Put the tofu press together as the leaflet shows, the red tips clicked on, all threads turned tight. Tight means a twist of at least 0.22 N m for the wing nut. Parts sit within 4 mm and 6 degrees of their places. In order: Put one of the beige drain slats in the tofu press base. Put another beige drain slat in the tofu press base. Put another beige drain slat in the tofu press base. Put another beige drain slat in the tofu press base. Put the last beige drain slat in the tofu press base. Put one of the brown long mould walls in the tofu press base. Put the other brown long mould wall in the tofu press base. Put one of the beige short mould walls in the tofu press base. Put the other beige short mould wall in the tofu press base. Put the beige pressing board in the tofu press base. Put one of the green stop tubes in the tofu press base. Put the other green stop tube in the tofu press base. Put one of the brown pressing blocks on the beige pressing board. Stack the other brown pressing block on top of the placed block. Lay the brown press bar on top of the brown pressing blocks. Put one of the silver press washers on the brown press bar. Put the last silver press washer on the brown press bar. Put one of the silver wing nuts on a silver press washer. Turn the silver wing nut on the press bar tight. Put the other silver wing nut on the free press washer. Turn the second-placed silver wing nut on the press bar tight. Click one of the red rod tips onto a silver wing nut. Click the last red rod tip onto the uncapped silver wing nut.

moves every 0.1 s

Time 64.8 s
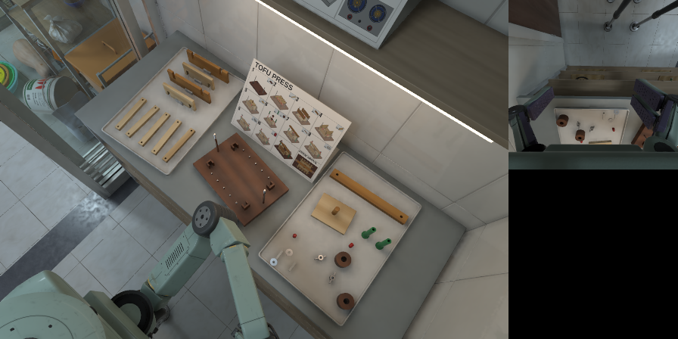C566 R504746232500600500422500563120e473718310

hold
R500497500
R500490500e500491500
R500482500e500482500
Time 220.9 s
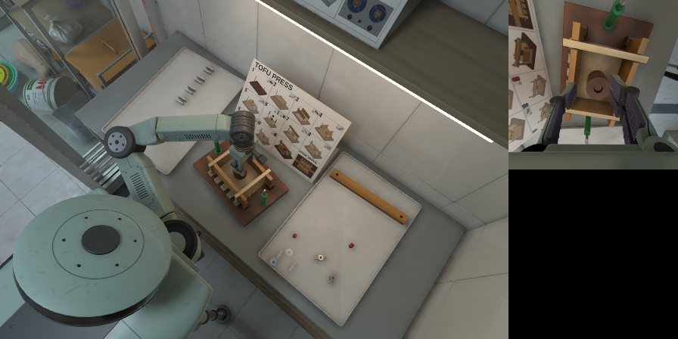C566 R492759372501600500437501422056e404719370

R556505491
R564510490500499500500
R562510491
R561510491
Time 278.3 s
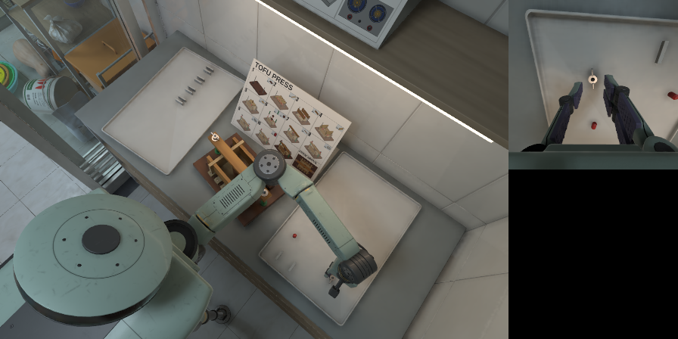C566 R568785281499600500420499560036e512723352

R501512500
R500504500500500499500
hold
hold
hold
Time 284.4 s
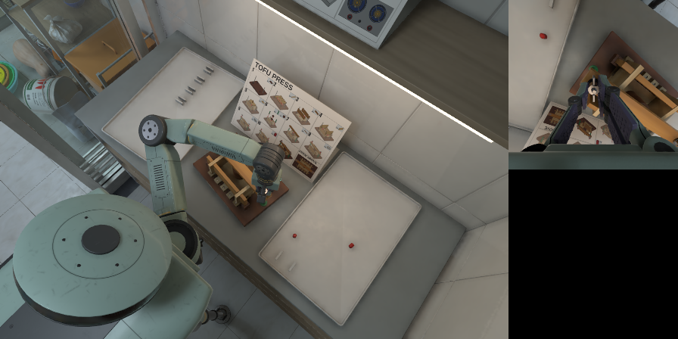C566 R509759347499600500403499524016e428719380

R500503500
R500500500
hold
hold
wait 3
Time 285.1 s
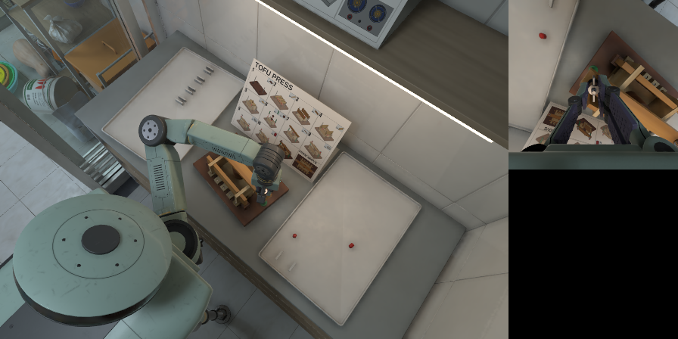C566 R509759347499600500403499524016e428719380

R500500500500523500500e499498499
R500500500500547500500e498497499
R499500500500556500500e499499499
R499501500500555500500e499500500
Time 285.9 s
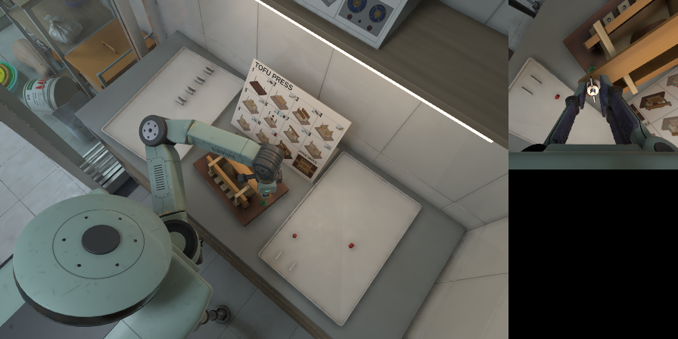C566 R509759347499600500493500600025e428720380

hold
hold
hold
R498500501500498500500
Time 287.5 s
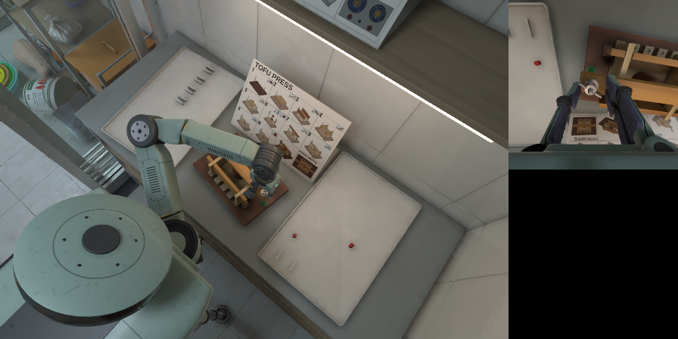C566 R506760346499600501422499563042e423709374

R470499490499480500500e472510496
R471500505499480500500
R480500518500481500500
R492500525500481501500
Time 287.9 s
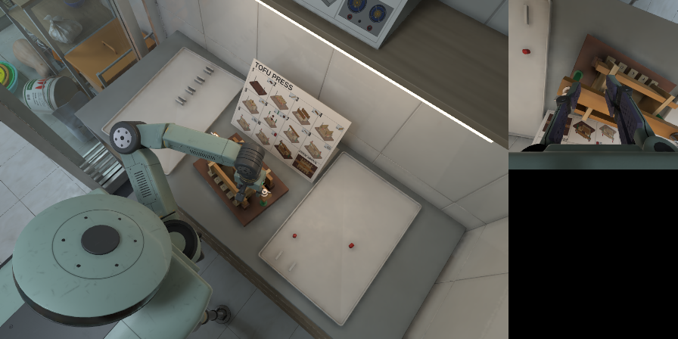C566 R497759347501600501409500540042e411712371

R508500523499480501500
R520500516500480500500e518495505
R526500501501481500500e529497510
R526500486501481500500e533499511
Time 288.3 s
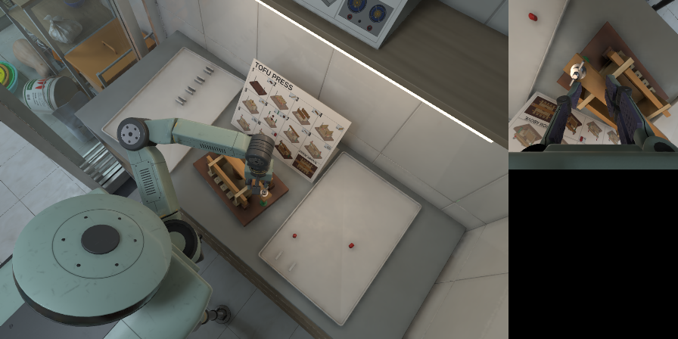C566 R505759353499600500400499508041e416710373

R518500473500480500500e527499508
R506500466500480500500e518501506
R491500468500481499500e504503502
R480500476500481499500e487500496
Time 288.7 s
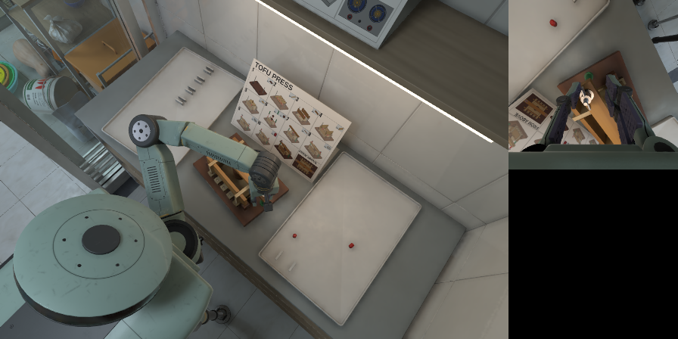C566 R505759340500600501402500479042e424710375

R474500492500480500500
R475500506499480500500
R484499518499481500500
R495500525500480501500
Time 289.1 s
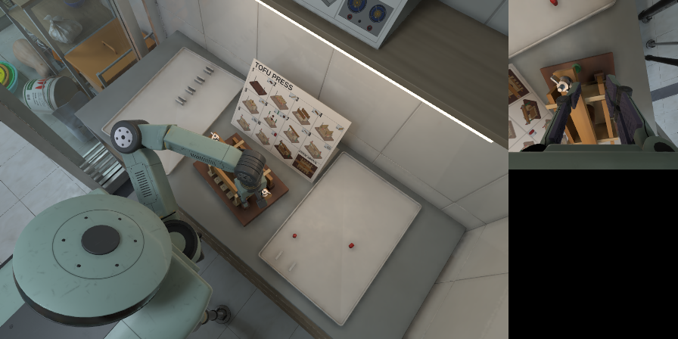C566 R497759343500600500413500451042e412710371

R511500523500480501500e508503505
R524500515500480500500e524505512
R532500501500481500500e536503514
R532500486501481500500e539496510
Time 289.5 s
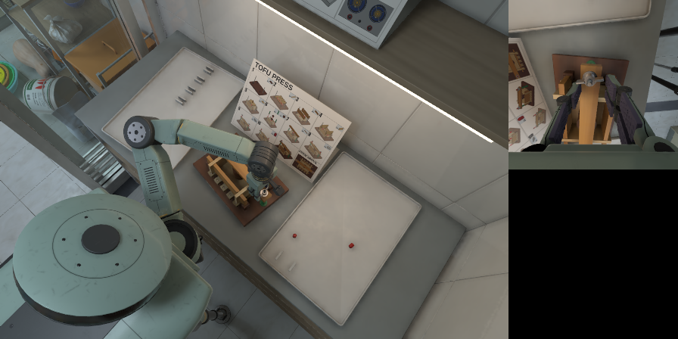C566 R505759348499600499428499430041e420711374

R523500474501481500500e534497508
R510500469501481499500e523499505
R494500472500481499500e508506504
R482500480500480499500e492506501
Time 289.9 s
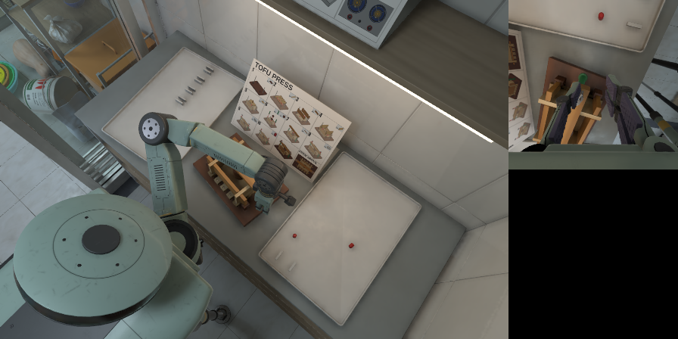C566 R510759337499600501452500412042e431710377

R476500495499480500500
R476500509499480500500
R486500519500481500500
R498500524500482500500
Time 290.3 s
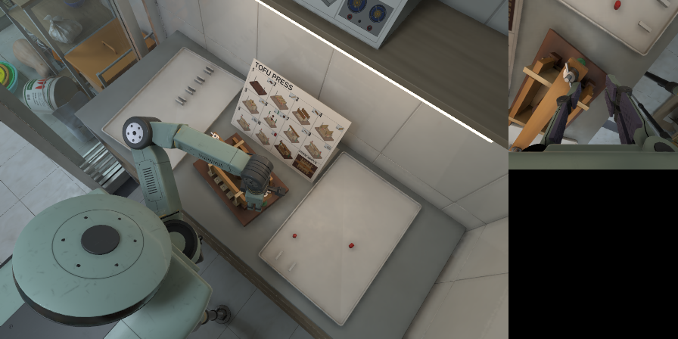C566 R502759340500600500483500401041e420711374

R503500517500489501500
hold
hold
R500500501500500500500
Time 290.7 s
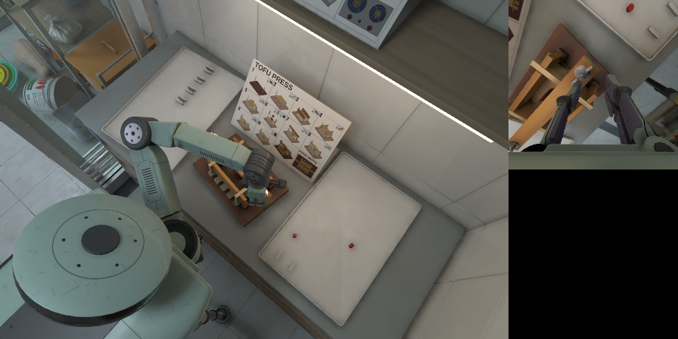C566 R502759343499600500489500401041e419710373

R502500502
R513501507
R524502510
R529502501e530500508
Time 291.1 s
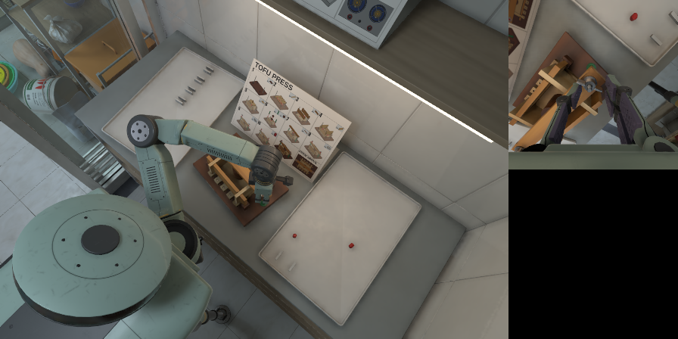C566 R509760345499600500490500401041e423709375

R526502490e534508511
R506501498e511514508
R487501512
R485500513
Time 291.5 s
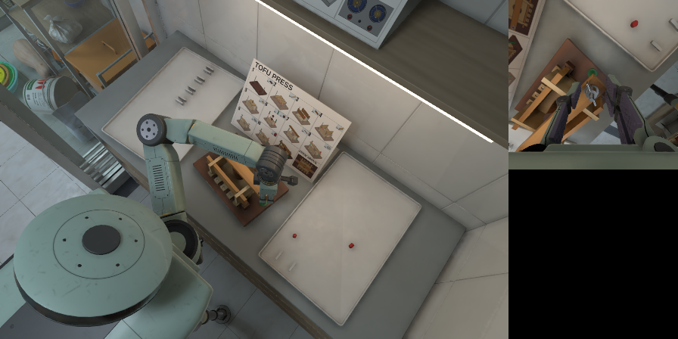C566 R510760347499600500489500401042e428714378

hold
hold
R500500499500500500468
hold
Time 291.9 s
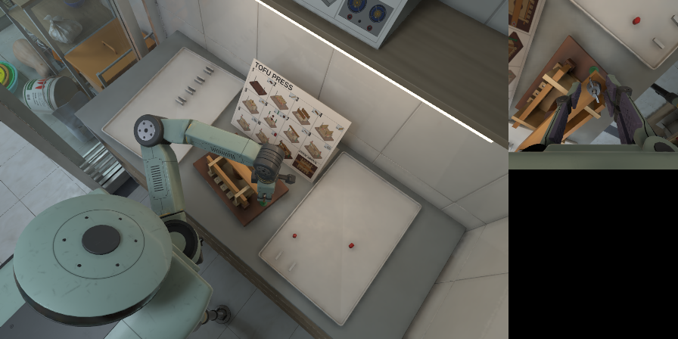C566 R509760347500600500489500401039e426715377

R500500500
hold
hold
hold
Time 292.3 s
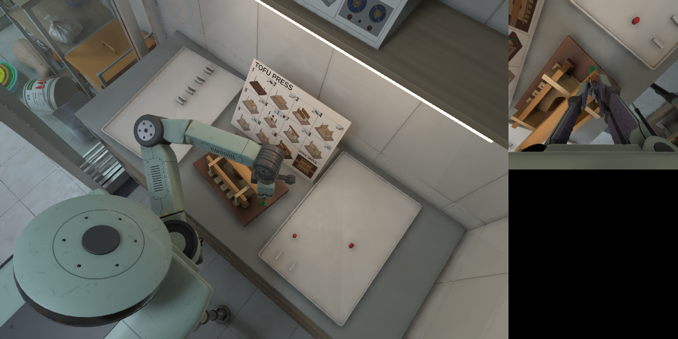C566 R509760347499600500489500401016e426715377

hold
hold
R500500501501504500500
R500500501500523500500
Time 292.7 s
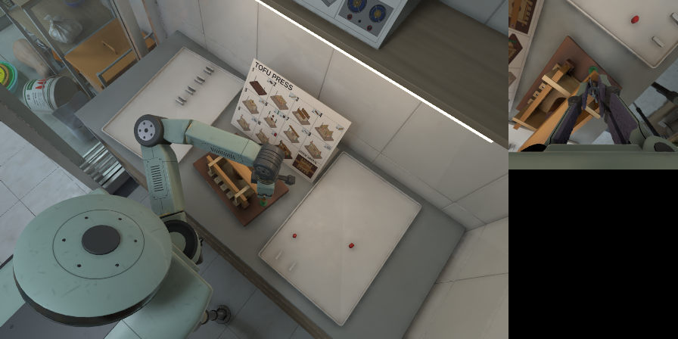C566 R509760346499600500483500401016e426715378

R500500501500544500500e506515507
R500500501500554500500e505511505
R500500501500555500500e501502501
R500500501500557500500e499498499
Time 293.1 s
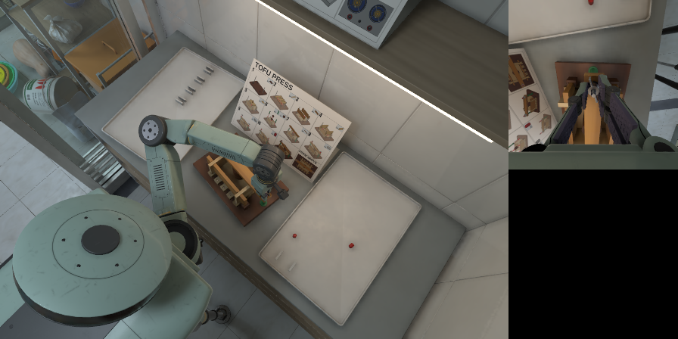C566 R509760346499600500418499442016e428719380

R500500501500555500500e501502501
R501500501500549500500e500498499
R501500502500542500500e500500500
R501500502500531500500
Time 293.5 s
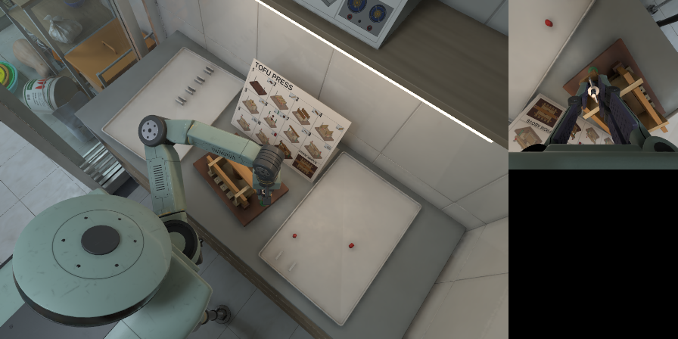C566 R509760346499600500400499506016e428719380

R501500502500524500500e500499500
R501500502500520499500e495493497
R501500502501519499500
R501500502501519500500e502502501
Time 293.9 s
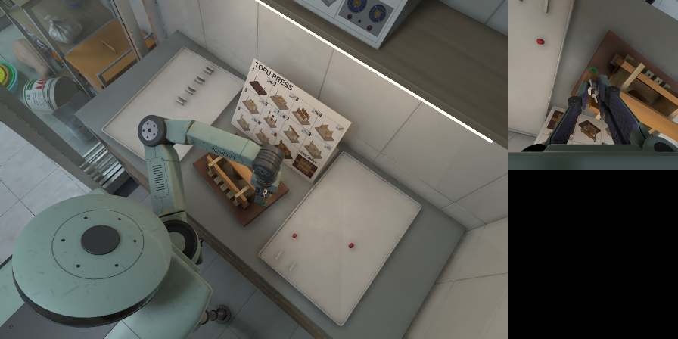C566 R509760346499600500406499535016e427719380

R501500502501519500500e500498499
R501500502500519500500e498493497
R501500502500519499500
R501500501501519499500
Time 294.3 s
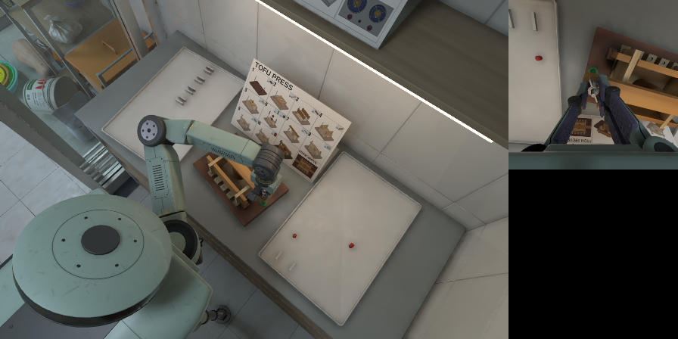C566 R508760346499600500419500559016e427719379

R501500501501519499500e504506502
R501500501500519500500e500499500
R501500501500518500500e498493497
R501500501500515500500
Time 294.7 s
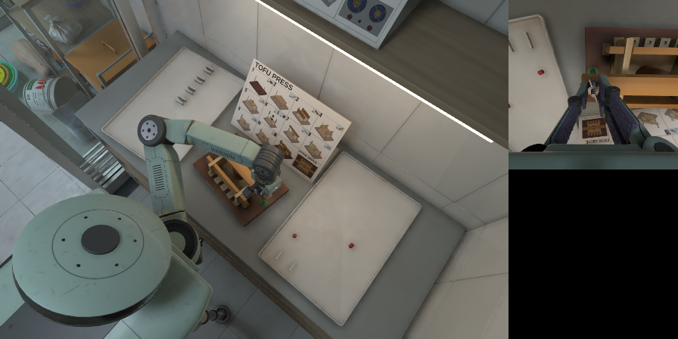C566 R508760346499600500435499576016e427719379

R502500501500510499500
R500500500500499500500
hold
hold
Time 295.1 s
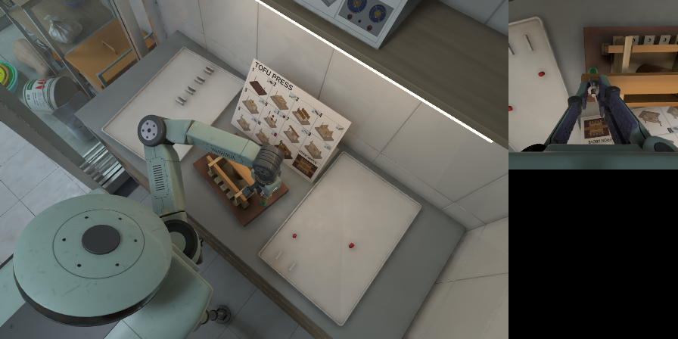C566 R508760346499600500438499578016e427719379

hold
hold
R500500500500500500512
hold
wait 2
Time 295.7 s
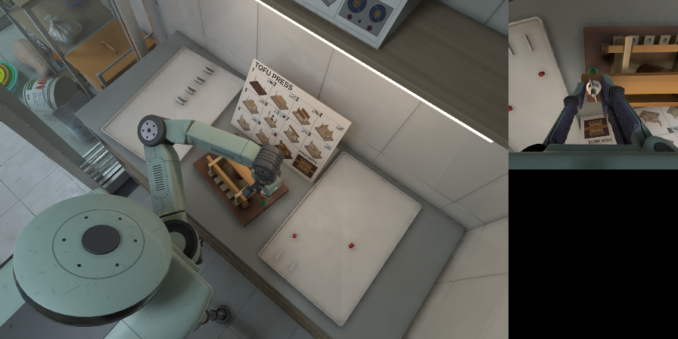C566 R508760346499600500438499578028e427718379

hold
R500492500
R500482500500500500504
R504472495
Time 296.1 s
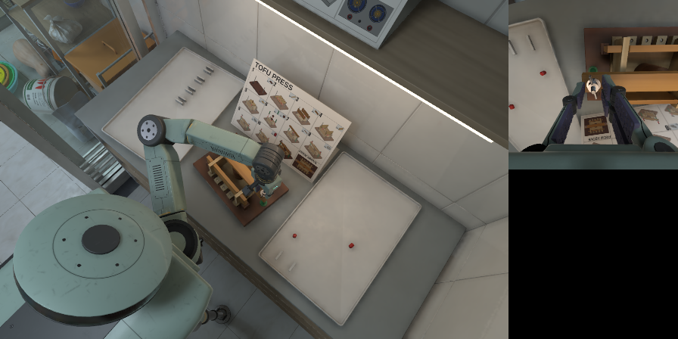C566 R508757346499600500438499578028e427717379

R510468490500499500500
R520488478500498500500
R531517467500496500500e537485498
R537533462500496500500e547493500
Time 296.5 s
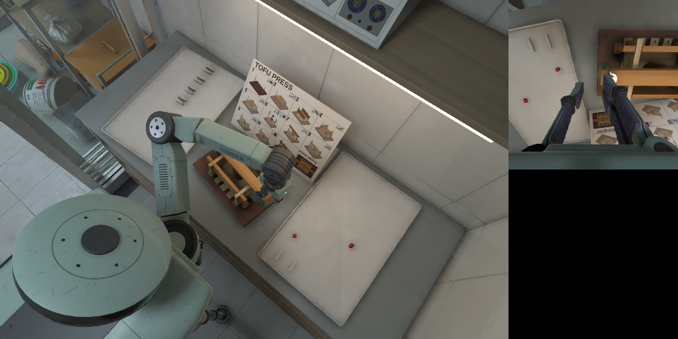C566 R515751339499600500436500577032e439709377

R536534462500496499500e554510504
R534537462500496499500e555515503
R532541464499496499500e550510497
R525545473
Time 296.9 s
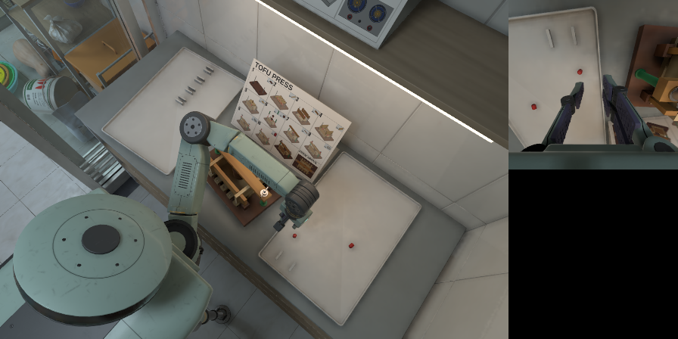C566 R532769321499600500431499572032e462713377

R515546484500498498500
R507539492
R502529496
R500516499
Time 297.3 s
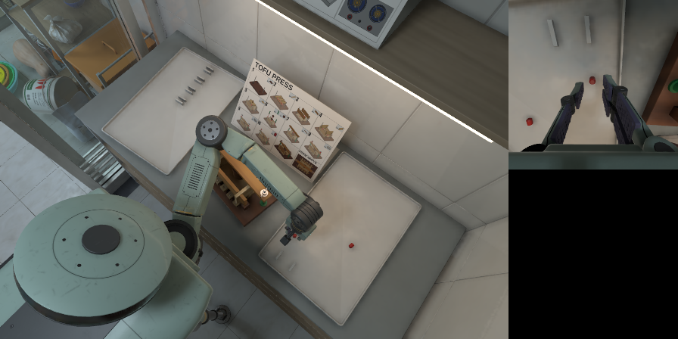C566 R536785317500600500429499571032e470718378

hold
hold
R500500500
hold
hold
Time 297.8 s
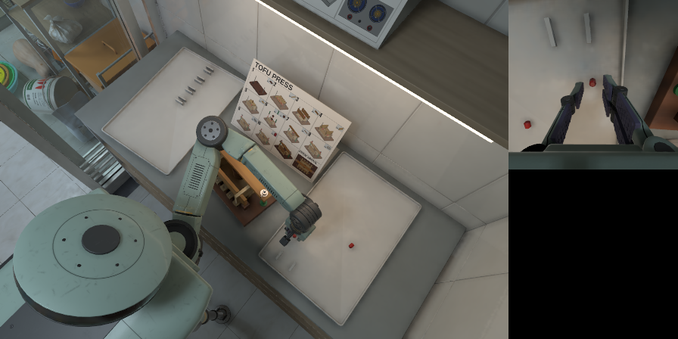C566 R536787317500600500429500571032e470719378

R501508500
R502515500
R501517500
R500516500
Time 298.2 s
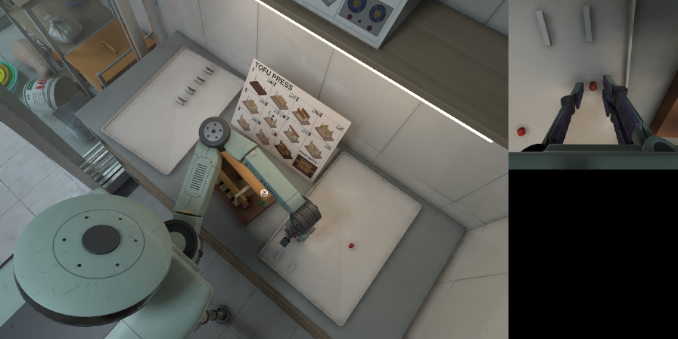C566 R537792317500600500429500571032e471721378

R500509500
R500503500
hold
R500500500500500500475
hold
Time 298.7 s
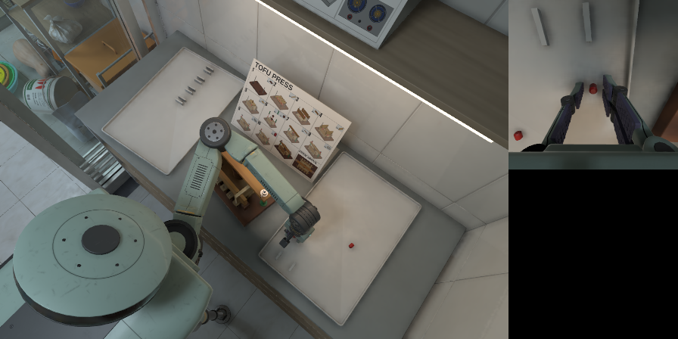C566 R537794317500600500429500571031e471722378

hold
hold
hold
hold
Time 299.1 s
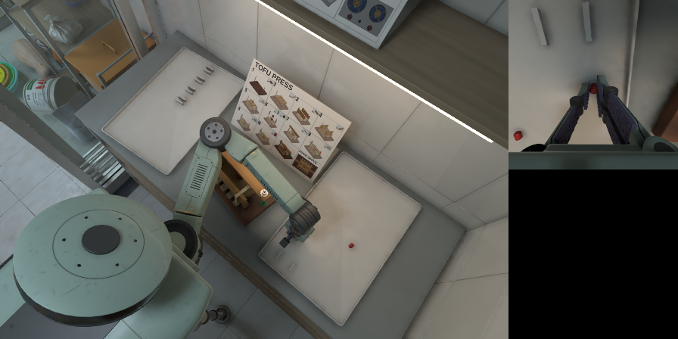C566 R537794317500600500429500571012e471722378

hold
hold
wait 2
R500490500
R500479500
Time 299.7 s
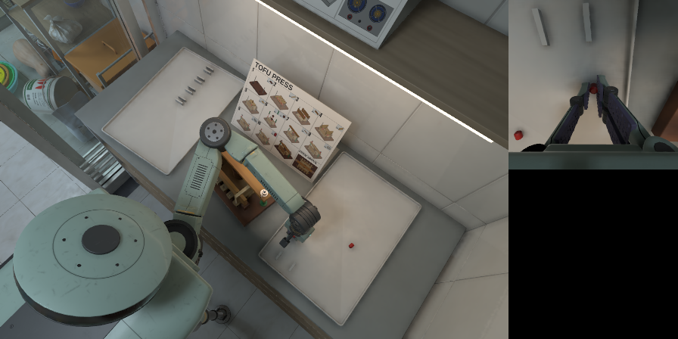C566 R537793317500600500429500571011e471722378

R498465502
R496455504
R490449511
R484449518
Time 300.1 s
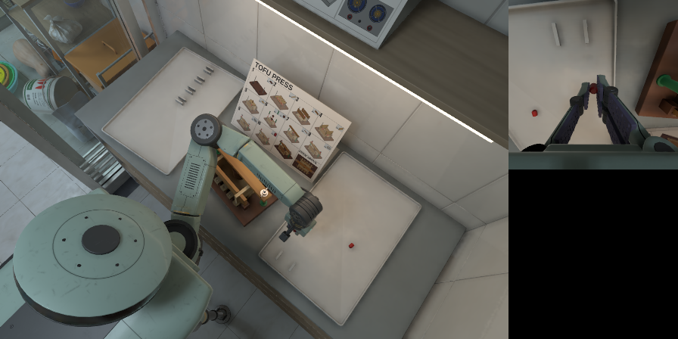C566 R535777318501600500430500571011e465714377

R475456527
R468465535
R465471539
R463471540
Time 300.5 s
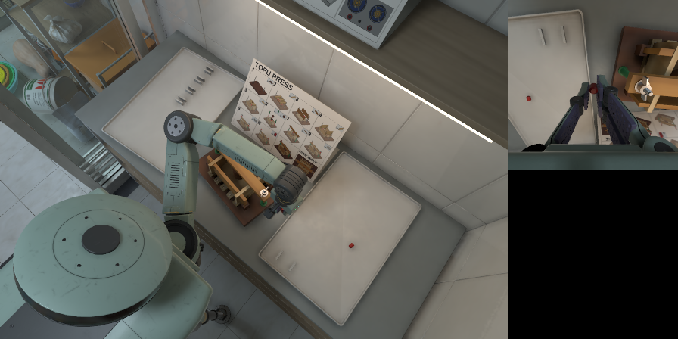C566 R522757333501600500429501571011e445713379

R466475536e456504499
R471480532e463503497
R482495521
R491508510
